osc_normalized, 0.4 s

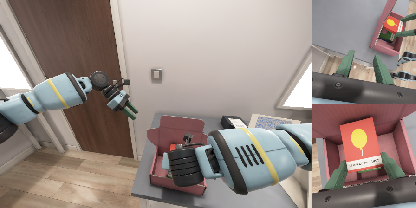R 483 -14 112, 56 1 -83, 1 -100 -1, 69. L 601 208 245, 11 -63 -77, -98 -18 0, 41. Base. Camera 208 19 527, 86 18 -47, 20 -98 0

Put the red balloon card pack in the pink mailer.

[-0.003, -0.001, -0.211, 0.000, 0.000, 0.000, -0.21, 0.000, 0.000, 0.000, 0.000, 0.000, 0.000, 0.34, 0.000, 0.000, 0.000]
